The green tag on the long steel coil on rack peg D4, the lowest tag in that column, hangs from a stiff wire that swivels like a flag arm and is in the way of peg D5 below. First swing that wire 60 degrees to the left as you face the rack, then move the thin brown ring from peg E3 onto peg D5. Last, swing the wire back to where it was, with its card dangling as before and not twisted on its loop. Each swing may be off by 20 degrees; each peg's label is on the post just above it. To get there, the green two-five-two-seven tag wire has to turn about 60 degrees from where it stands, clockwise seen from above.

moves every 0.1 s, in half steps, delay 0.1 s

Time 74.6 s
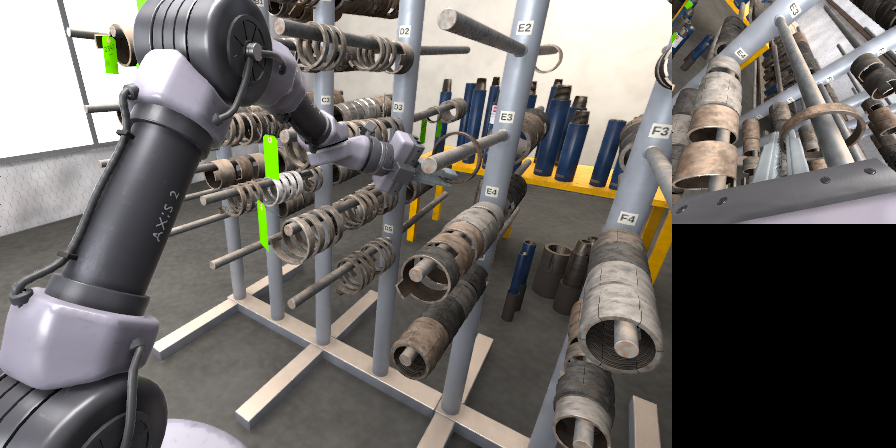C524 R559555426593530523535409477009e470499347

R434490407503514500500
R435492406503516500500
R434500410503514500500
R434508417504512501500
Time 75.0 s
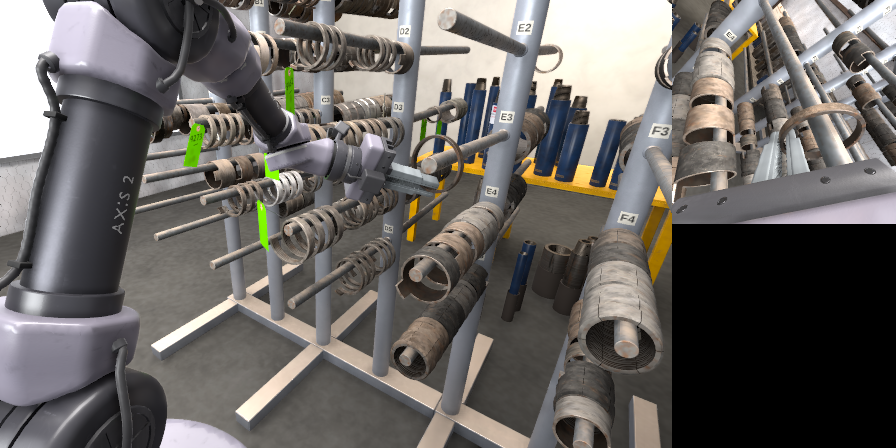C524 R542553404595528515532410471009e459488331

R435522443505510504500
R437540471504506505500
R437564501501502506500
R436580523501500506500
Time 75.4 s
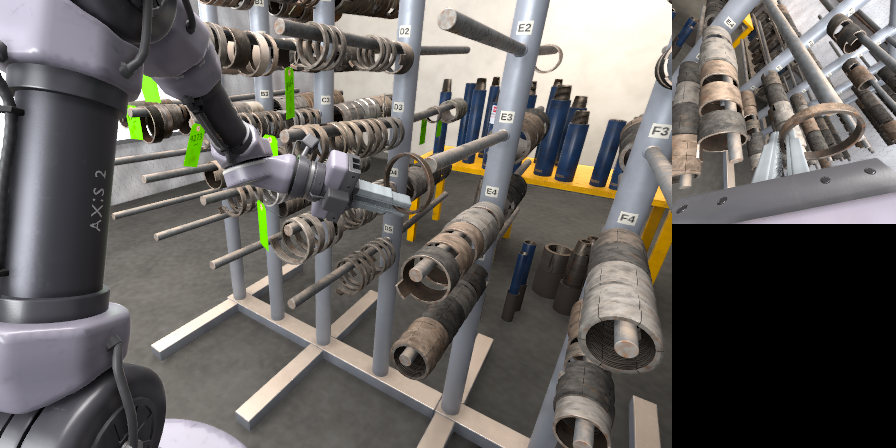C524 R530559396595530512532411467009e455486328

R438588534501498506500
R440590538501496506500
R440590538501496506500
R440590538498496506500
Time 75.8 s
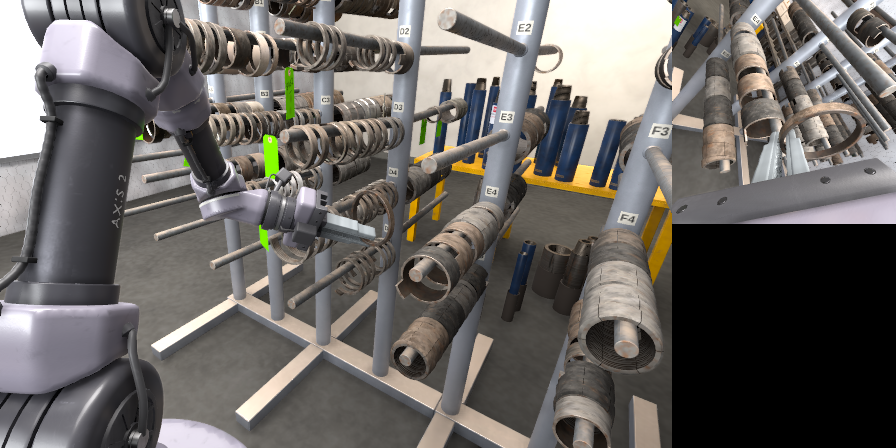C524 R515580404593533514536413467009e450495346

R440590538498496506500
R440590538501496506500
R442590539502494504500
R442590539501494506500
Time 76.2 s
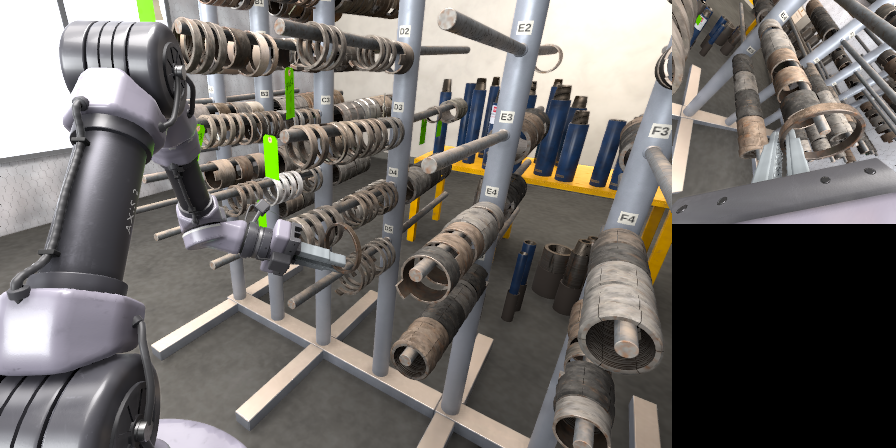C524 R504598411592535516538414467009e445504357

R443590538501494506500
R441590536501494506500
R440590538501494506500
R442590539502494504500
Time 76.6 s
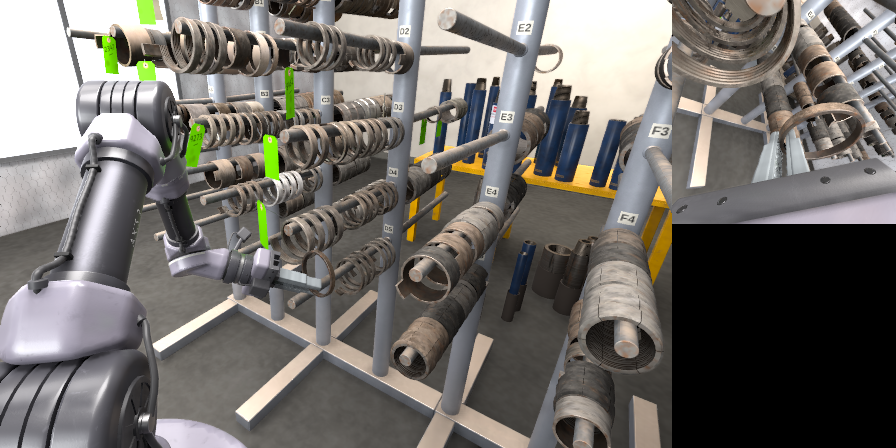C524 R489619420591538519542415468009e435523370

R443590538502494504500
R443590538502492507500
R443592540502492507500
R445592542504492505500
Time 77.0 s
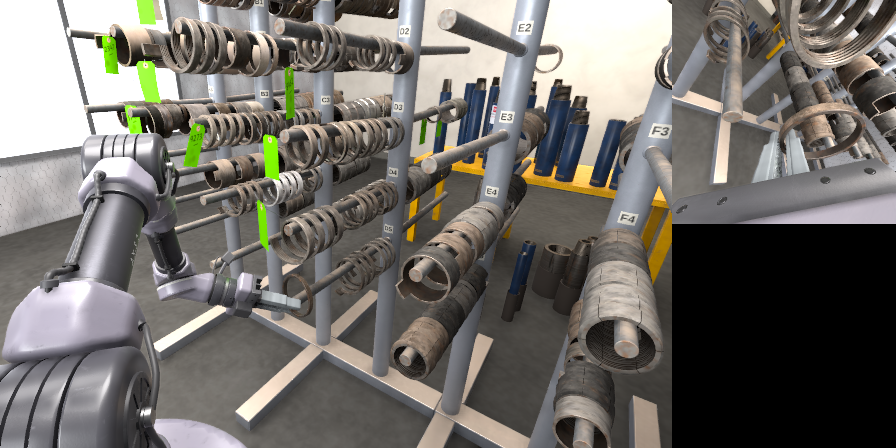C524 R477639428589540523546417469009e427542376

R451586541504492505500
R457574538504492505500
R469554529502494504500
R480534520500494503500
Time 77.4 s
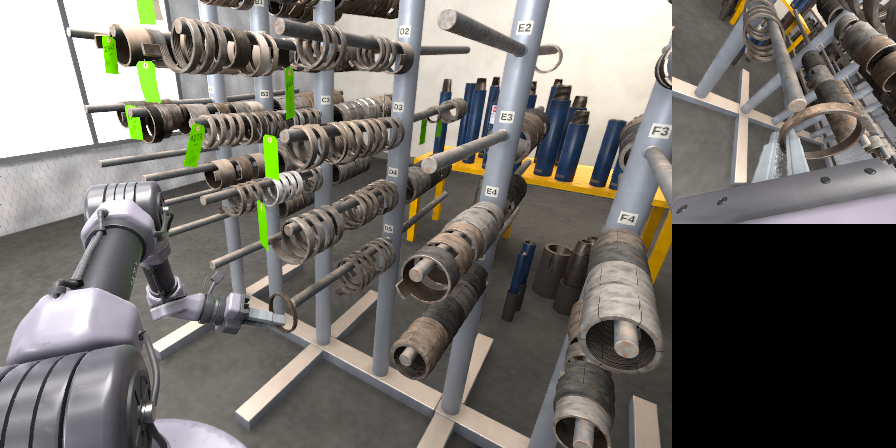C524 R468654435587541527549418469009e422555378

R491516509500496503500
hold
hold
hold
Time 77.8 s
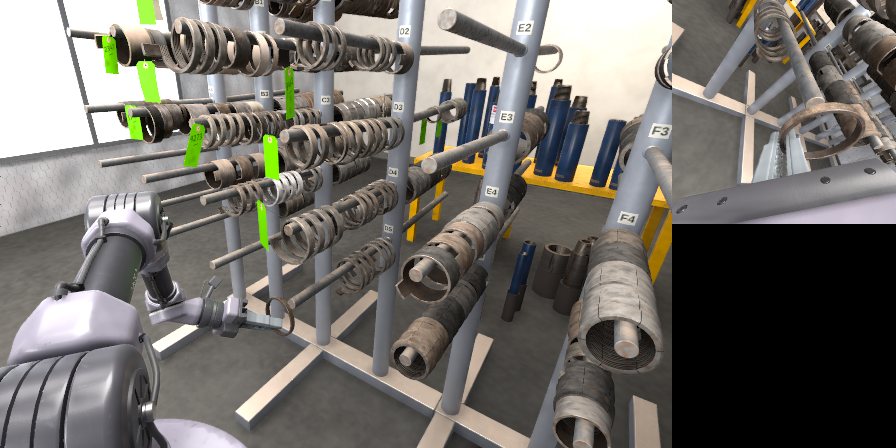C524 R467657437586542529550419469009e421560378

R507502510
R515502523
R527504542501498498500
R538504557503496500500
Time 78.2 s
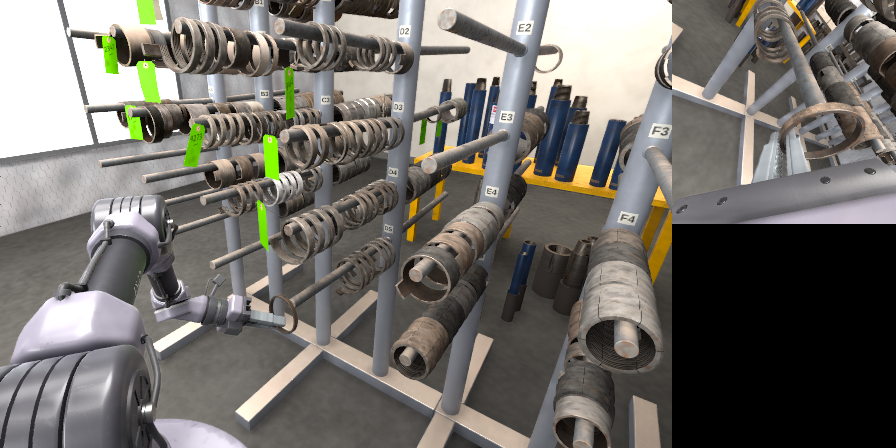C524 R470658442586542529550419469009e424563379

R545504565504494498500
R546502566504490498500
R545504565505488496500
R541506559505490496500
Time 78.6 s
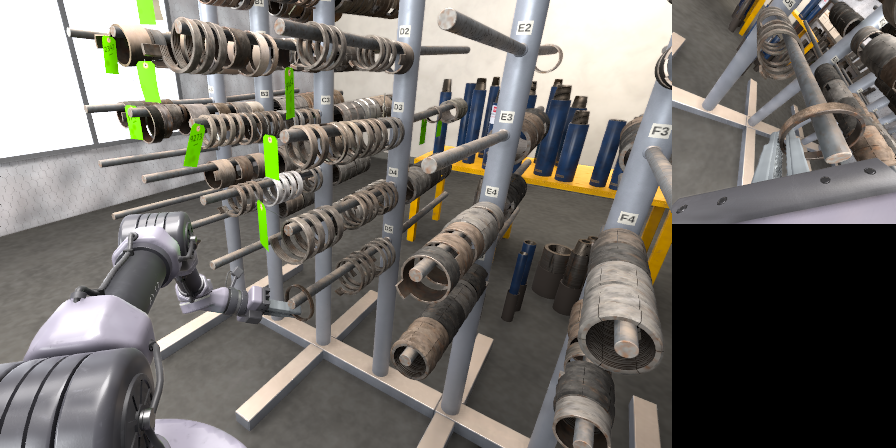C524 R480659456585540534550419470009e432571381

R530512544504492498500
R517518527
R506522512
R500522503502498501525
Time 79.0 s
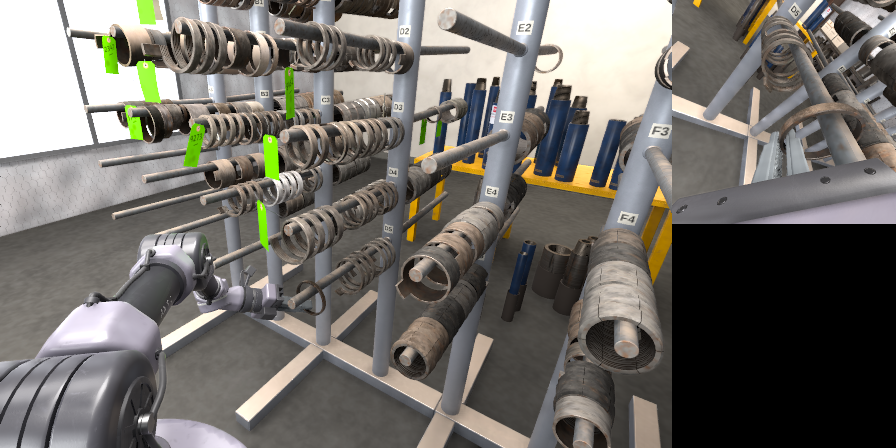C524 R484662463584539537551419470009e435578381

hold
R500504500
R500504500500500500500
hold
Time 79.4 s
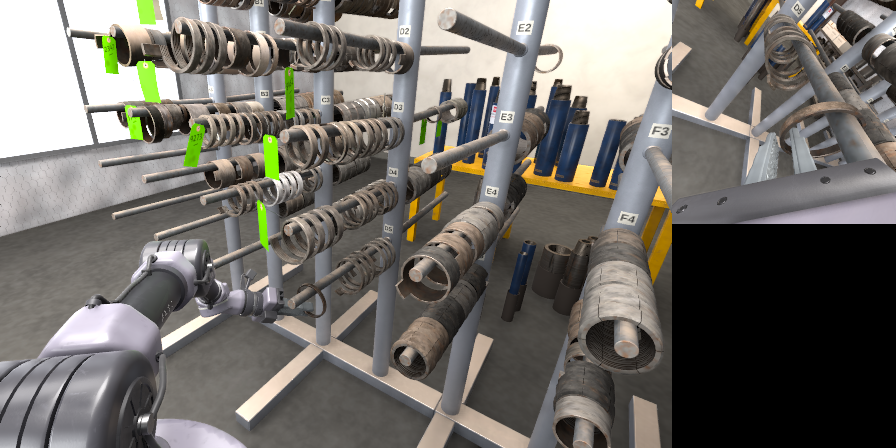C524 R484664463584539538551419470034e436581381

hold
hold
hold
R493500490
R482500477
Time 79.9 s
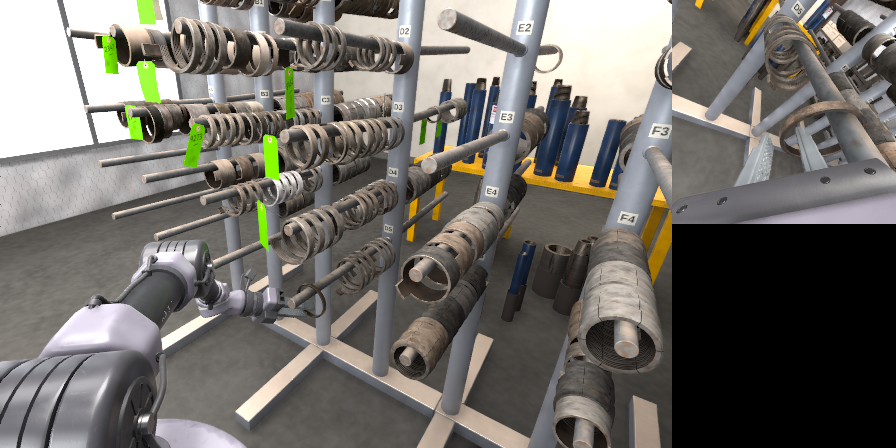C524 R484664462584539538551419470034e435580381

R468496459
R458494445
R448484450502504504500
R441472459506508512500
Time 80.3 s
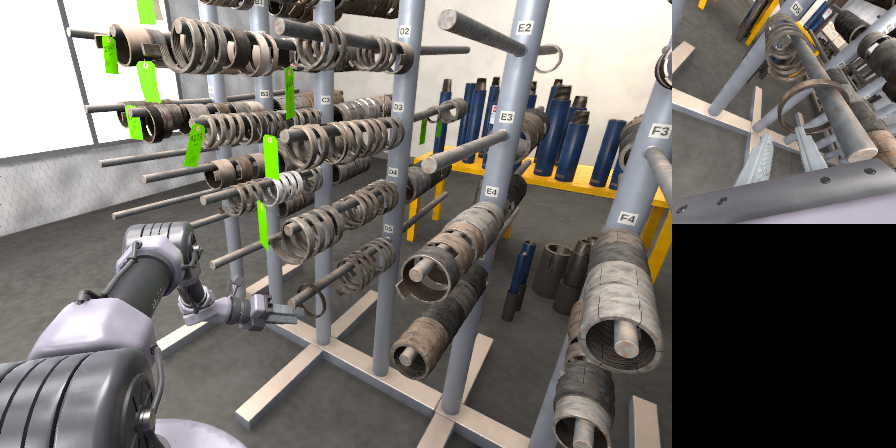C524 R475662452583539539552420469034e429570380

R430454471510514520500
R424438482512518524540
R431424489513520527540
R447412488513522529540
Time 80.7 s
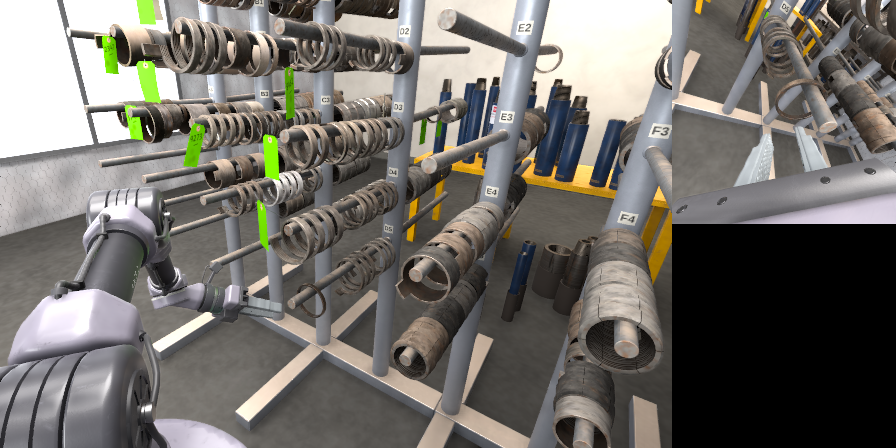C524 R461652447580548535559431458034e422558378

R466402485512522528540
R481398486510522524540
R491396486510522524536
R495394484510522524500
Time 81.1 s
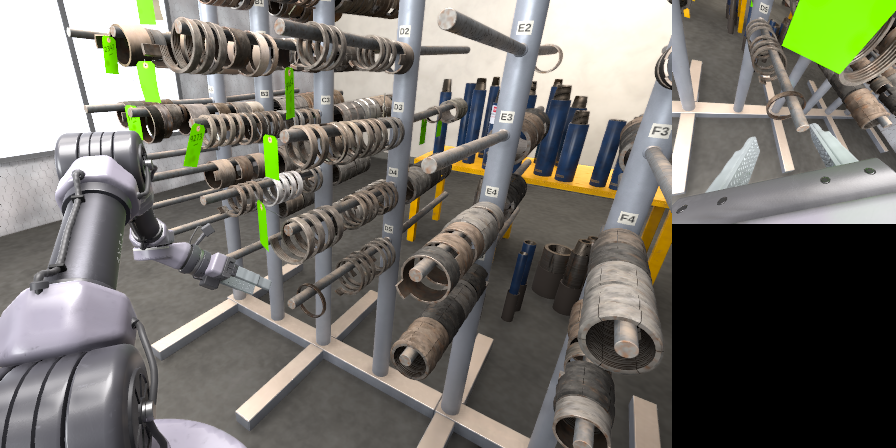C524 R454628444573562528564450442093e423530371

R497394483511522523500
R496394485511520523500
R497394483511518523500
R499394484512520524500
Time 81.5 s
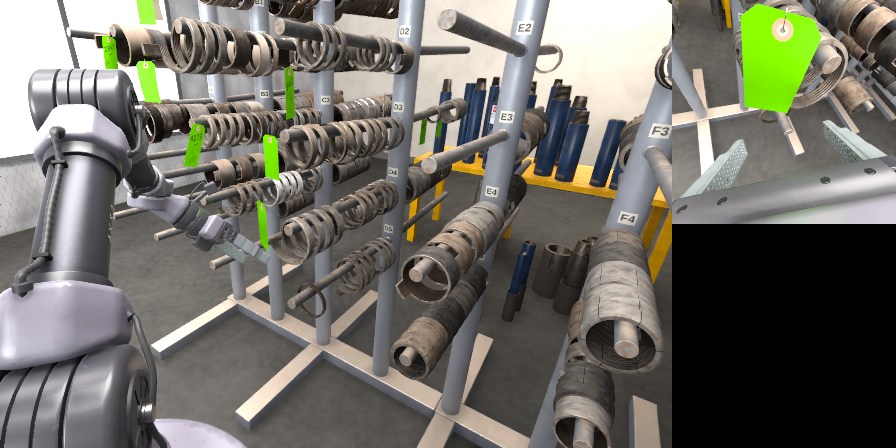C524 R453605440565572524563467430110e429512360

R502394484514520525500
R505394486514520525500
R515398489514520525500
R525408496514520525500
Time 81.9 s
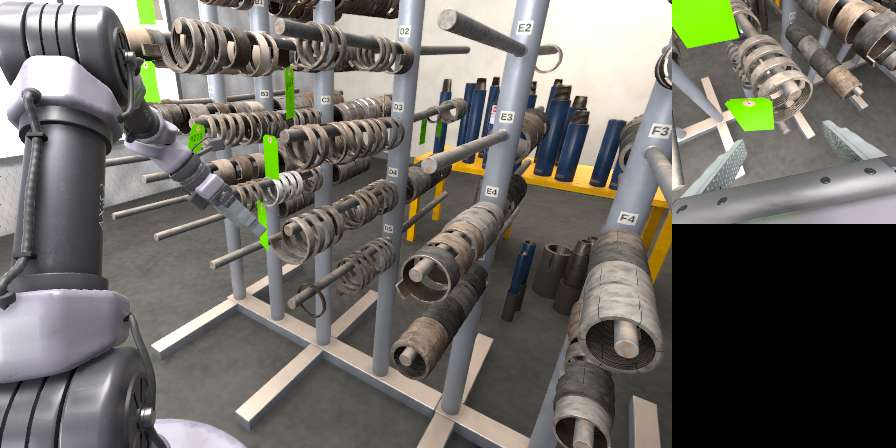C524 R454585437555580524558484420110e434501351

R542430503514522522500
R553454509511522518500
R546476511508516513500
R533488509504510508500
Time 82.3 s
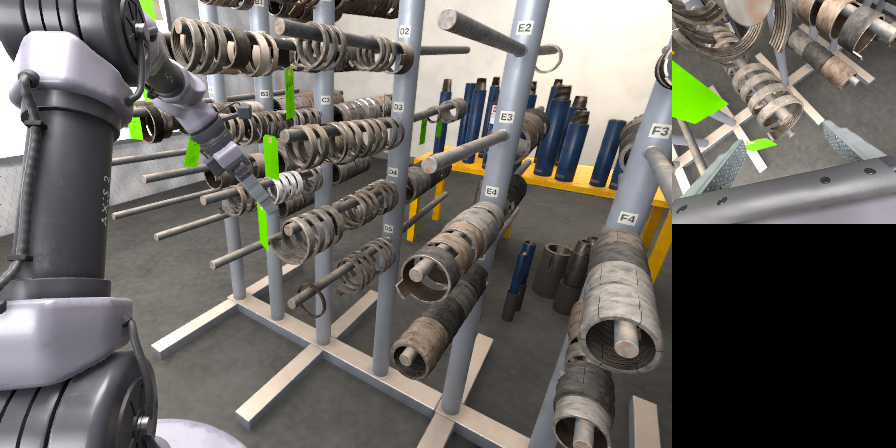C524 R464572438545586523545501411110e443495345

R516496505
hold
hold
hold
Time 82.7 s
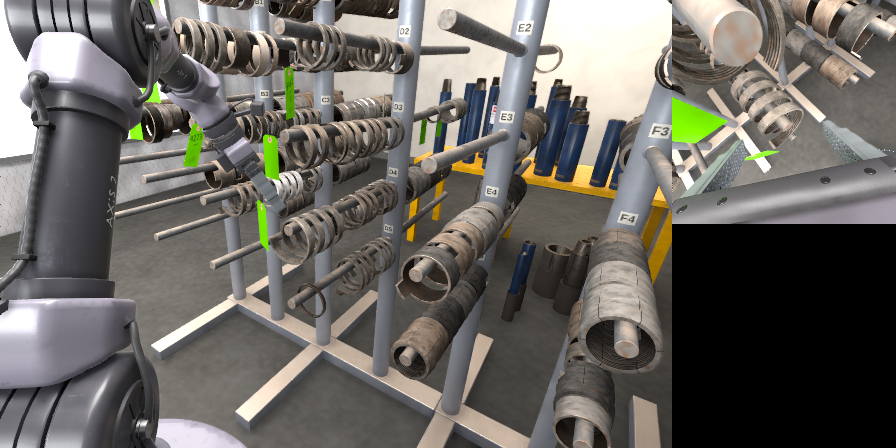C524 R466571439544587523543502410110e444495346

R505510504
R510520507
R517532510
R522542511
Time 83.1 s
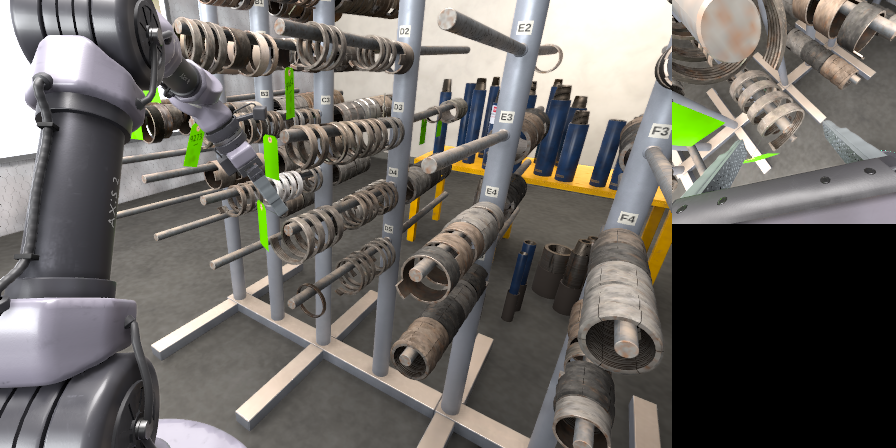C524 R468575440544587523543502410110e445497348

R523546512
R523542509
R516530505500496500500
R510516497500492500500
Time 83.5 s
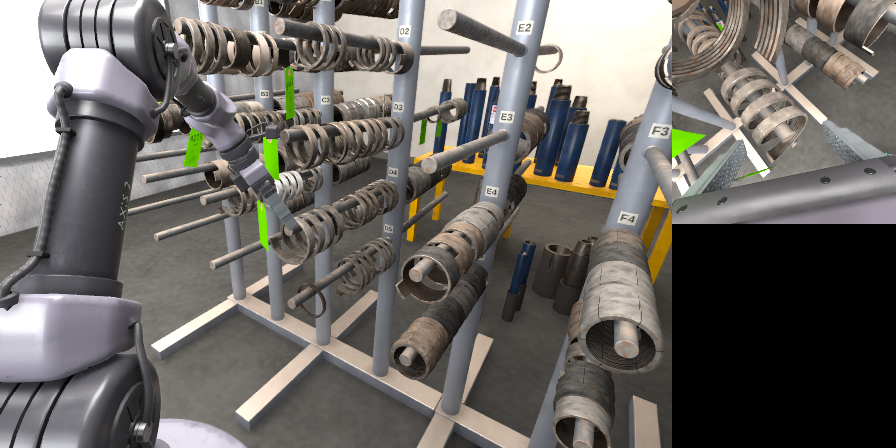C524 R473584442544587523544502410110e446499351

R508506489500486500500
R507502483500478500500
R509498484499472502500
R511496488499468502500
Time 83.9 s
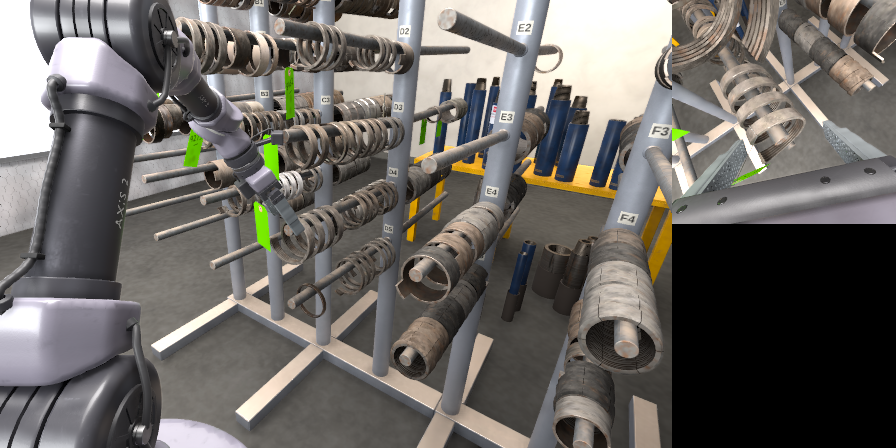C524 R475585439540587529557502418110e448495346

R516498492499466502500
R518498493497466500500
R518498496497470500500
R517498497497474500500
